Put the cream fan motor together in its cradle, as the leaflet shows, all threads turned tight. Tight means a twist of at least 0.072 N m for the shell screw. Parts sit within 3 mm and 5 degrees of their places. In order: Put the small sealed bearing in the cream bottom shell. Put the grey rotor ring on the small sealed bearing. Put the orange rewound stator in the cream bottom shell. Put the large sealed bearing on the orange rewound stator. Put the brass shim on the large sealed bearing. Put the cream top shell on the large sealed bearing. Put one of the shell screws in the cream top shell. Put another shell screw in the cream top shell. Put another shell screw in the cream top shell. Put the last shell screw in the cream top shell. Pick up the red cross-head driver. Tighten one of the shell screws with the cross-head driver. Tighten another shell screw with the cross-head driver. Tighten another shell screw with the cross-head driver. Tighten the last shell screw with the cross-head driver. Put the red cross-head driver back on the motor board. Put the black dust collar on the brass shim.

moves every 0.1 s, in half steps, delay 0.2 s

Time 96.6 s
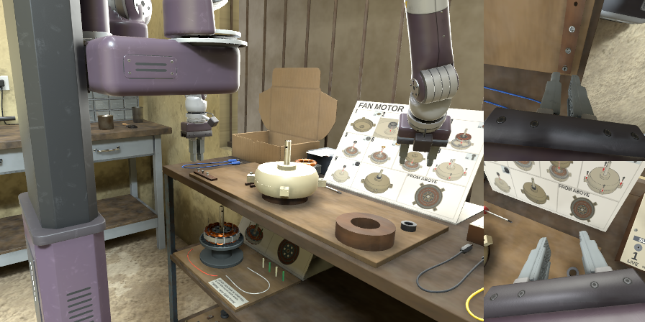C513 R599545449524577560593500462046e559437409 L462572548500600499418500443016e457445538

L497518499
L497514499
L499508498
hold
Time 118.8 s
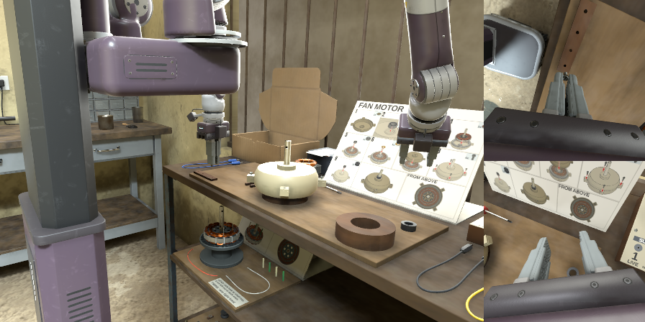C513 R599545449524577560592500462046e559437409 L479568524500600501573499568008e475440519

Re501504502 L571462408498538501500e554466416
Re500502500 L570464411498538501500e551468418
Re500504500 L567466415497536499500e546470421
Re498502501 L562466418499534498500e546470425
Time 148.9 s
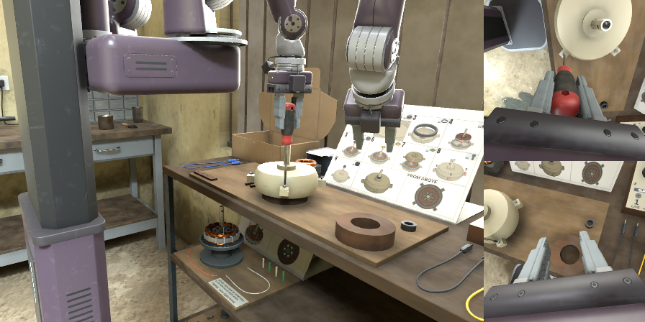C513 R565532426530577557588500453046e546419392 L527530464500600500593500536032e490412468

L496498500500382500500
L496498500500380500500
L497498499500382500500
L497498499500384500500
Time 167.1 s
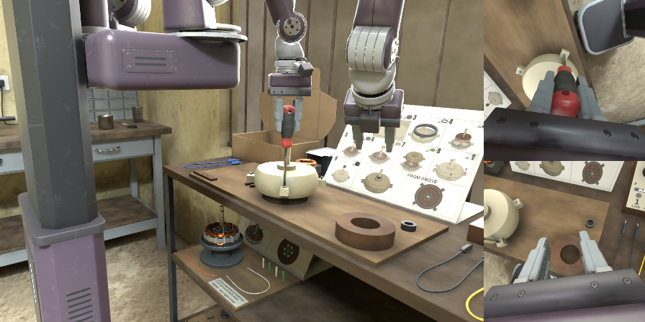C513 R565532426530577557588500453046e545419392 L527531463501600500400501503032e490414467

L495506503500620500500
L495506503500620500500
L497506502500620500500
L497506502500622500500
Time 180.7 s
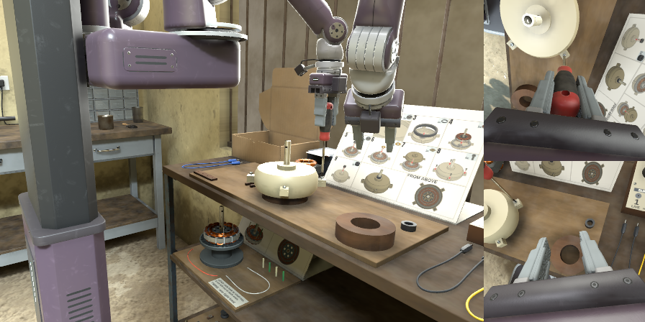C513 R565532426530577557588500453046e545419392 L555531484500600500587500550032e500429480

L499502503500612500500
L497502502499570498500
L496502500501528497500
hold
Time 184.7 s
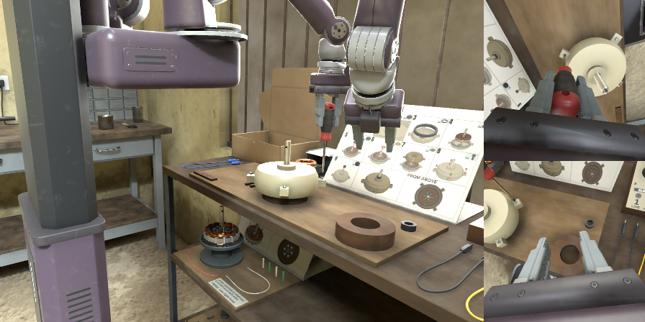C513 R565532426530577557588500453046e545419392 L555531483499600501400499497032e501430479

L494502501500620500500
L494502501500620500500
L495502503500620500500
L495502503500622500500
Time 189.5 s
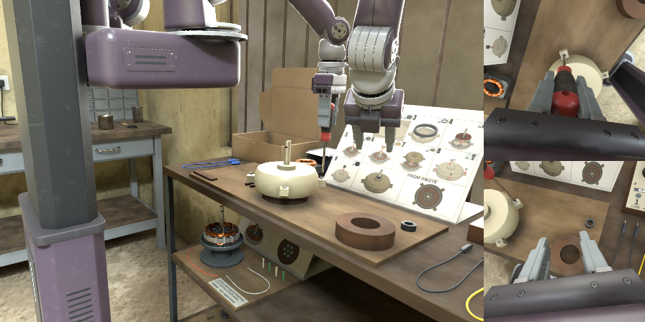C513 R565532426530577557588500453046e545419392 L556531484499600500438499421032e501431480

L495502499499620498500
L495502499500620500500
L495502499500622500500
L494502501500620500500
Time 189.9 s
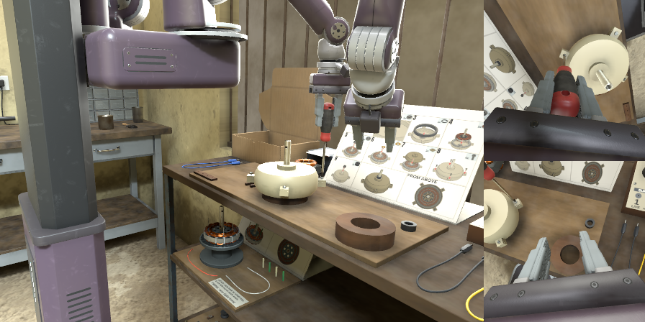C513 R565532426530577557588500453046e545419392 L555531483500600500400500508032e500430479

L494502501499620498500
L494502501499622498500
L494502501500620500500
L495502503500620500500
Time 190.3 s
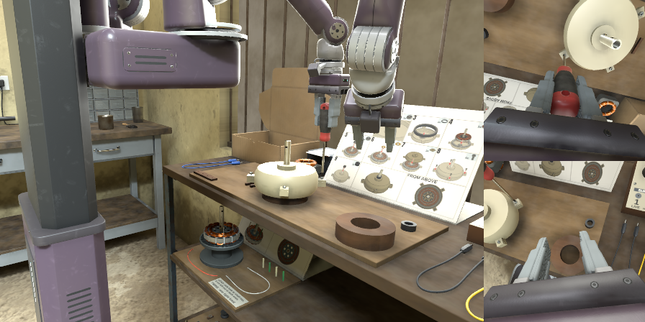C513 R565532426530577557588500453046e545419392 L555531483500600500443500582032e500430479

L495502503500622500500
L495502503500620500500
L497502502500620500500
L498502504500620500500
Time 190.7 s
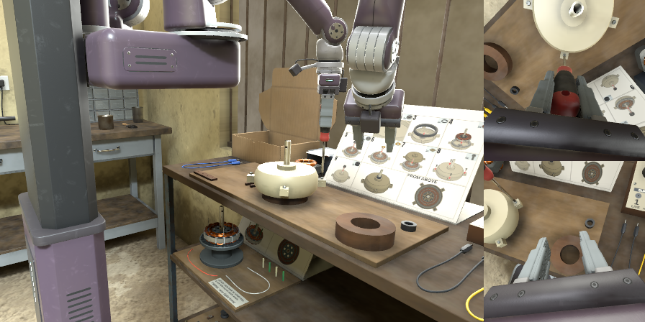C513 R565532426530577557588500453046e545419392 L554531484500600500528500596032e500429480

L498504504499620498500
L498504504499620498500
L498504501501620497500
L498504501502620499500
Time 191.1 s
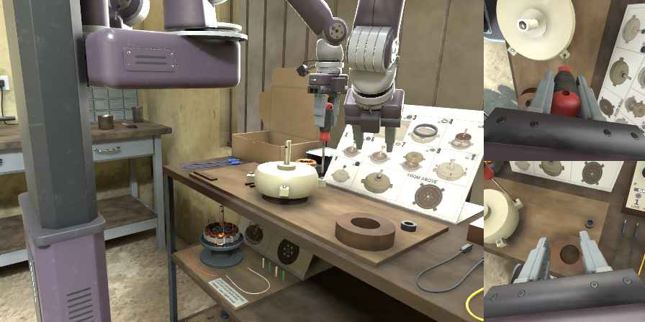C513 R565532426530577557588500453046e545419392 L555531484500600499592500540032e500430480

L498504501502614499500
L498504501499572498500
hold
hold
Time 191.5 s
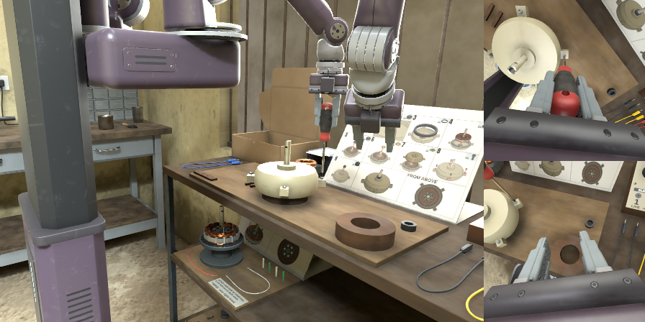C513 R565532426530577557588500453046e545419392 L555531484500600500594500467032e500430480

hold
L498496501
L497492502502494499500
L496490500502452499500
L493494500502408499500
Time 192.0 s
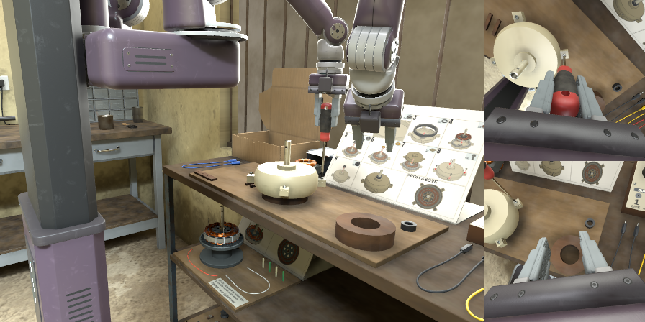C513 R565532426530577557588500453046e545419392 L555531484500600499590500456032e500430480

L493496500500386500500
L495498499498382501500
L495498499498382501500
L495498499500382500500
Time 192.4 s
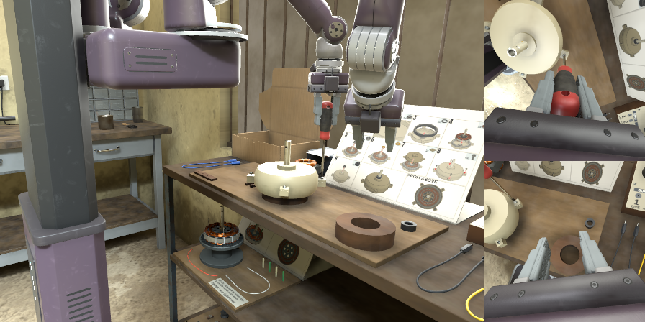C513 R565532426530577557588500453046e545419392 L555530484501600500599499511032e500429480

L496498498501382502500
L498498497501382502500
L498498497500382500500
L496498498500382500500
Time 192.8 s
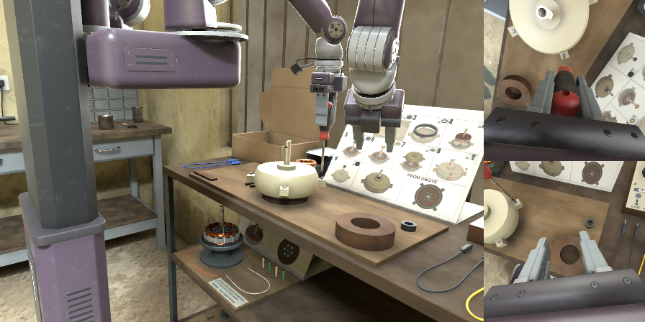C513 R565532426530577557588500453046e545419392 L554530484500600500555500584032e500429480

L496496498500380500500
L499496498500382500500
L499498498500382500500
L500498500502382499500
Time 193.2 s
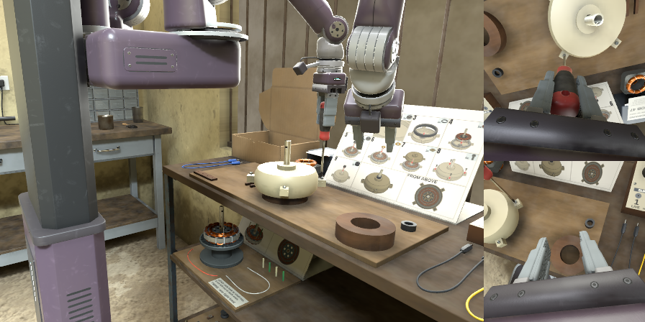C513 R565532426530577557588500453046e545419392 L554530483499600500470500595032e500429479

L500498500502382499500
L500498500500382500500
L500498500500382500500
L501498502502380499500
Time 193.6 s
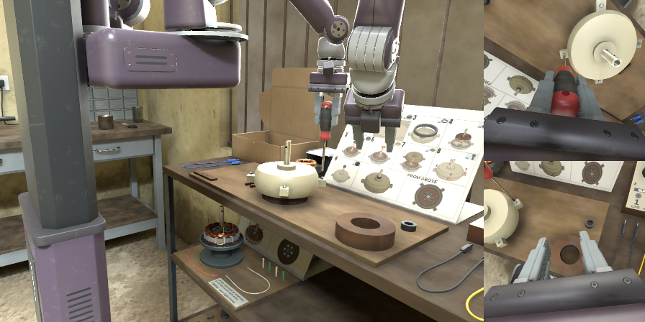C513 R565532426530577557588500453046e545419392 L555530483499600500407499537032e500429479

L499498503502382499500
L498498504500382500500
L497498502500382500500
L497498502502388499500
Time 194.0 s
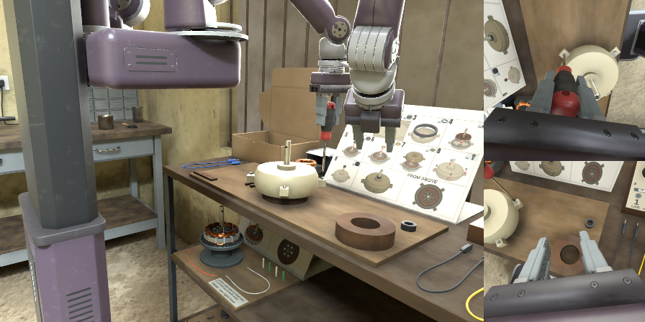C513 R565532426530577557588500453046e545419392 L556530483499600500408499462032e500430479

L497502502502432499500
L498508501500484500500
L497506499500544500500
L497502499499592498500
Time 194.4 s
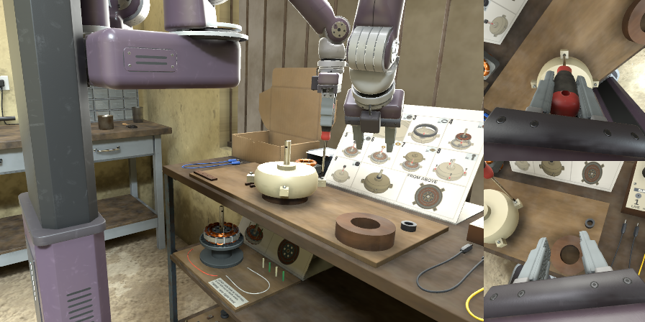C513 R565532426530577557588500453046e545419392 L556530484500600500467500406032e500430480

L496504498499616498500
L496504498499620498500
L495504499499620498500
L495504499499622498500
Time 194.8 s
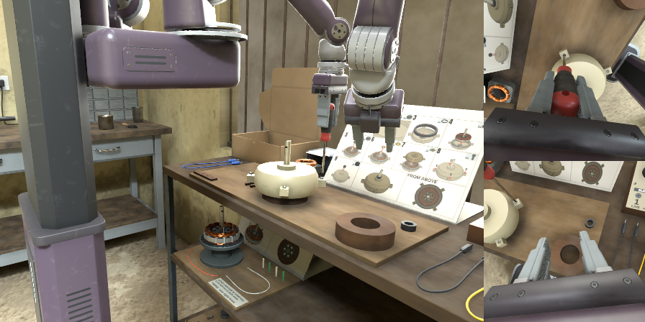C513 R564532426530577557588500453046e545419392 L556531483499600500423500436032e501431479

L495504499500622500500
L496504500500620500500
L494504501500620500500
L494504501500620500500
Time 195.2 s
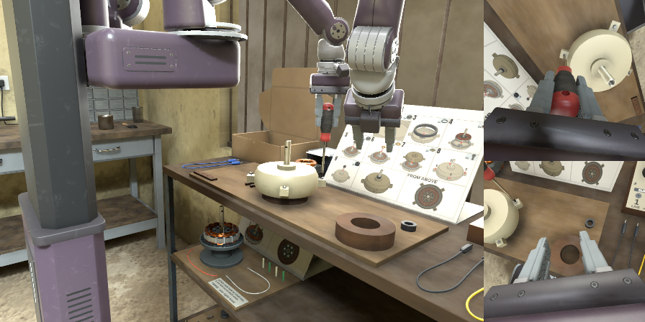C513 R565532426530577557588500453046e545419392 L555531483500600501402500519032e500430479

L494504501500620500500
L495504503500622500500
L495504503500620500500
L495504503500620500500
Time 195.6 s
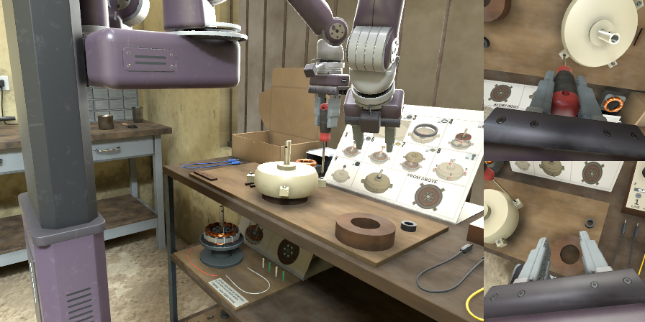C513 R565532426530577557588500453046e545419392 L555531483500600501443499582032e500430479

L495504503500620500500
L498504504500622500500
L498504504500620500500
L498504504500622500500
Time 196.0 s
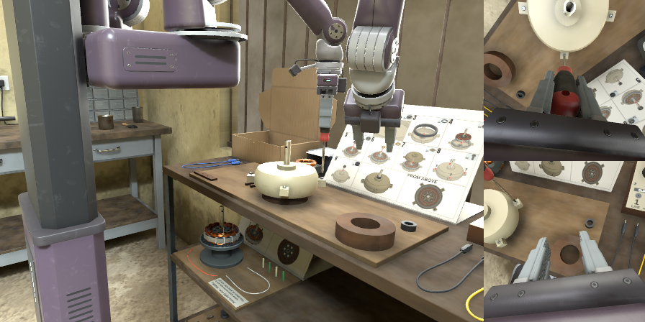C513 R565532426530577557588500453046e545419392 L554531484500600500527500596032e500429480

L497504502502620499500
L498504501502620499500
L499504503500622500500
L499504503500612500500
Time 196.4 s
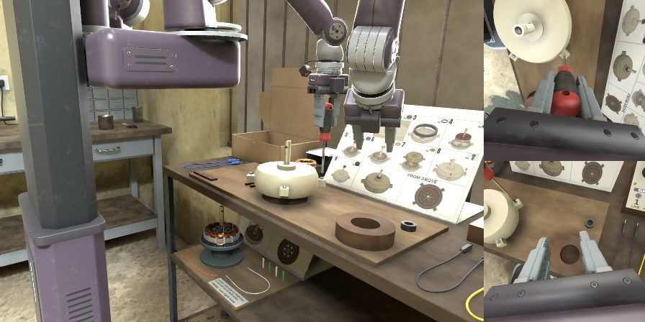C513 R565532426530577557588500453046e545419392 L555531484500600500595500530032e500430480

L497504502499572498500
L497504502501528497500
hold
hold
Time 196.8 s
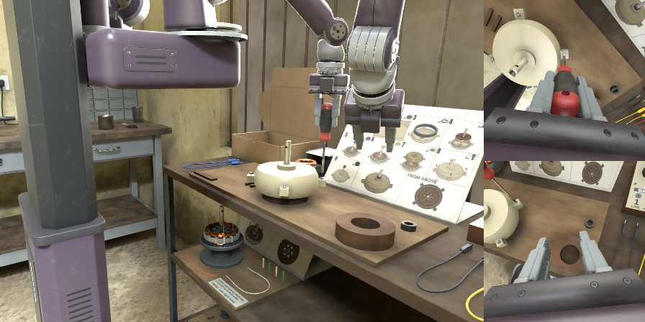C513 R565532426530577557588500453046e545419392 L555531484500600499591500458032e500430480

L498498501
L498492501502494499500
L496492500500452500500
L494492501500408500500
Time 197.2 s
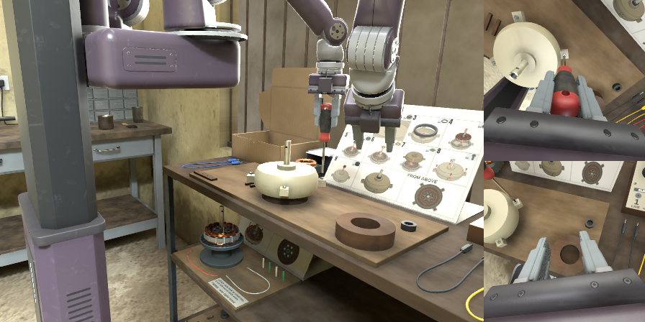C513 R565532426530577557588500453046e545419392 L555531484500600499590500456032e500430480

L493496500500386500500
L495498499501382502500
L495498499501384502500
L496498498500382500500
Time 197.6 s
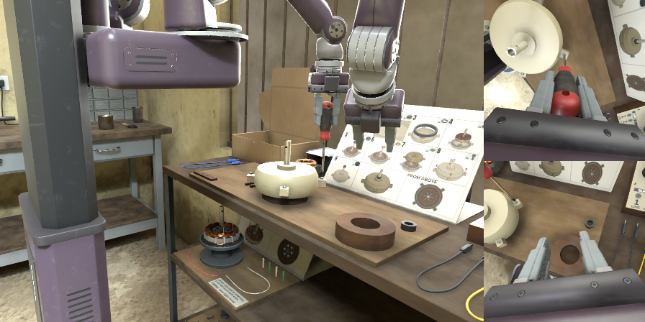C513 R565532426530577557588500453046e545419392 L555530484501600500599499512032e500429480

L496498498500382500500
L496498498500380500500
L496498498500380500500
L496498498500382500500
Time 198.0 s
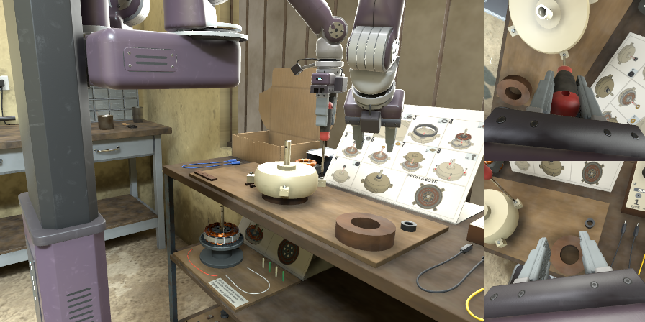C513 R565532426530577557588500453046e545419392 L554530484500600500555500584032e500429480

L498498497500382500500
L499496498500382500500
L499498498500382500500
L500498500500382500500
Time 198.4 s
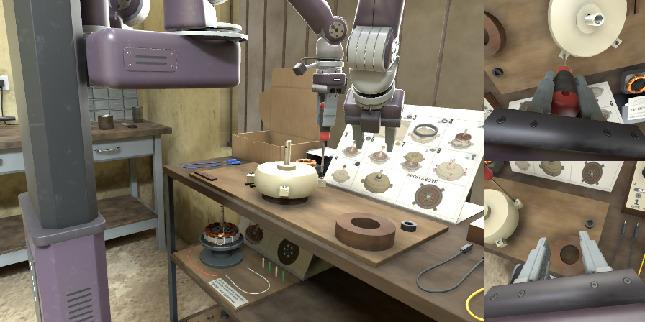C513 R565532426530577557588500453046e545419392 L554530483500600500470500595032e500429479

L500498500500382500500
L500496500500380500500
L500498500502382499500
L501498502502380499500
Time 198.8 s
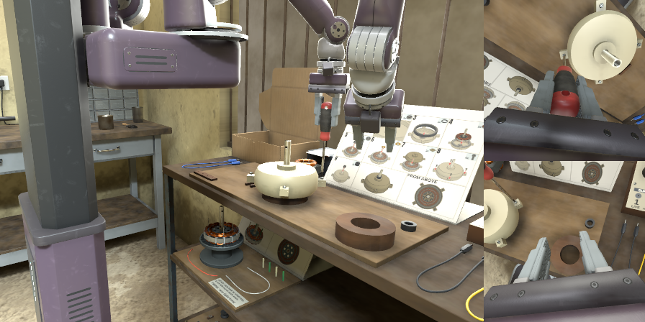C513 R565532426530577557588500453046e545419392 L555530483499600500407499538032e500430479

L499498503500382500500
L498498504500380500500
L498498504502382499500
L498498504502390499500
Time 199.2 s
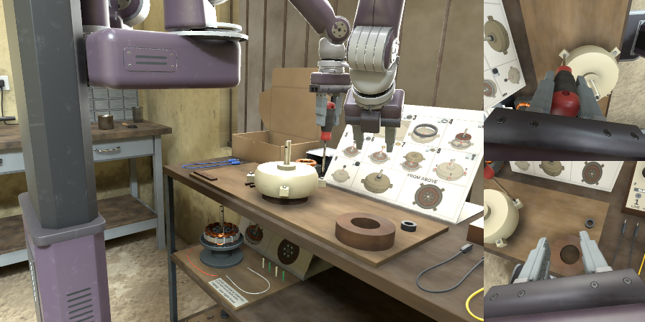C513 R565532426530577557588500453046e545419392 L556530483499600500408499462032e500430479

L497504502500430500500
L497508499500484500500
L497506499500546500500
L496504498499592498500
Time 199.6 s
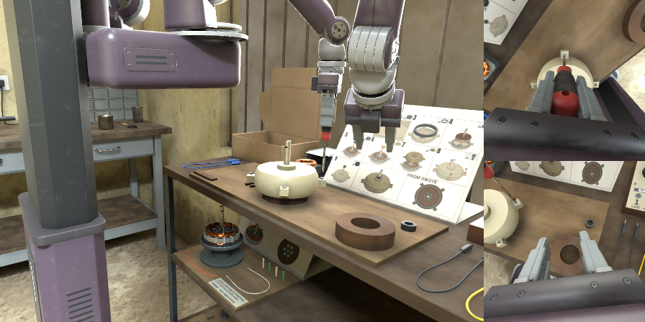C513 R565532426530577557588500453046e545419392 L556530484500600500464500407032e501430480

L496504498499614498500
L496504498499620498500
L495504499499622498500
L495504499499622498500
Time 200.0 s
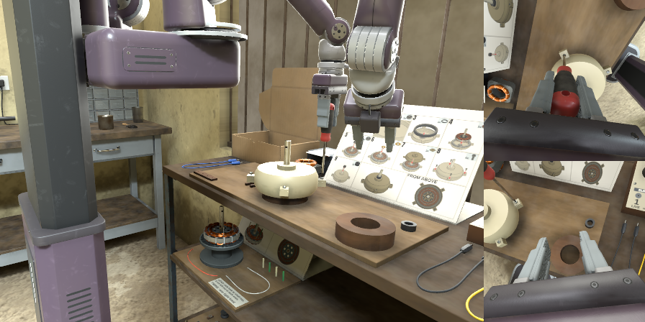C513 R564532426530577557588500453046e545419392 L556531483499600500423500436032e501431479

L495504499500622500500
L496504500500620500500
L494504501500622500500
L494504501500622500500
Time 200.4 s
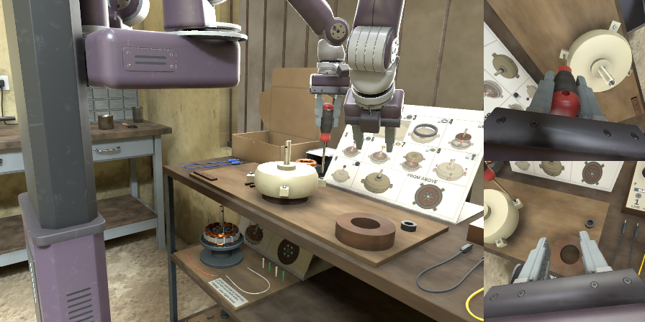C513 R565532426530577557588500453046e545419392 L555531483500600500400500508032e500430479

L494504501500622500500
L495504503500620500500
L495504503500622500500
L495504503500622500500
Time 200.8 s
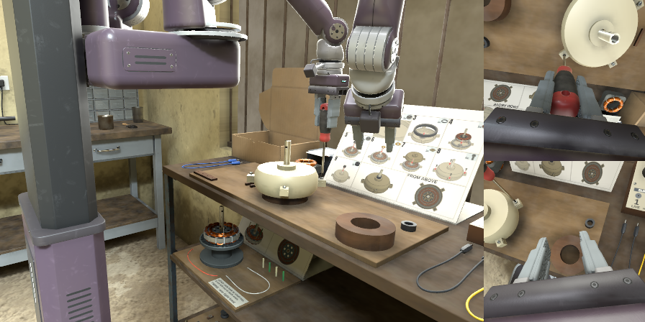C513 R565532426530577557588500453046e545419392 L555531483500600501452500588032e500430479

L497504502500620500500
L497504502500620500500
L498504504500620500500
L498506504500620500500
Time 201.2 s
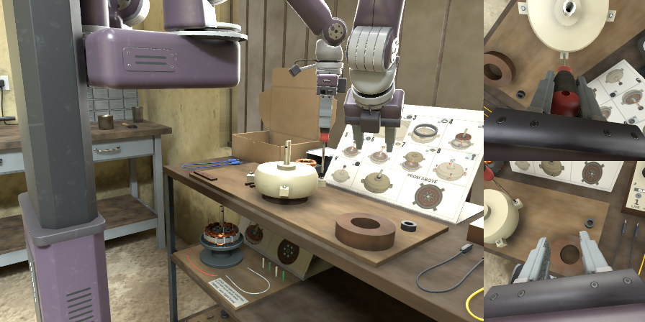C513 R565532426530577557588500453046e545419392 L554531484500600500527500596032e500430480

L498506504500620500500
L498506501502620499500
L498506501502620499500
L499506503499614498500
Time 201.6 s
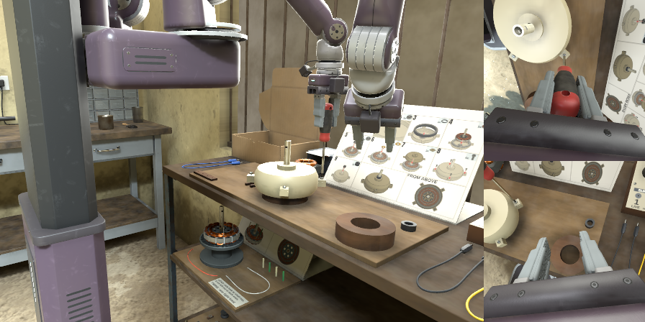C513 R565532426530577557588500453046e545419392 L555531484500600500595500530032e500430480

L499506503499572498500
hold
L496506500502506499500
hold
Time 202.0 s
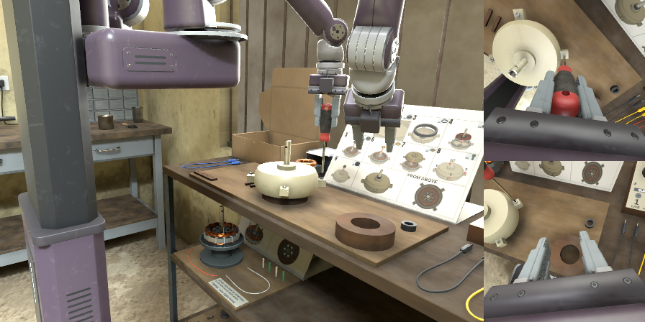C513 R565532426530577557588500453046e545419392 L555531484500600499591500458032e500431480

L497504502
L497498502
L497494502500492500500
L497492502502452499500
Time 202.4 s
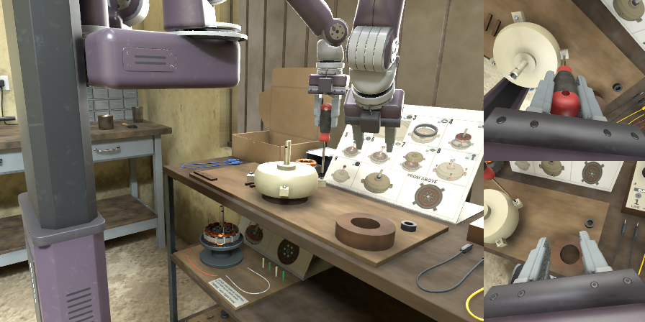C513 R565532426530577557588500453046e545419392 L555531484500600500590500456032e500430480

L496492500502408499500
L493496500500386500500
L493498500500382500500
L495498499501382502500
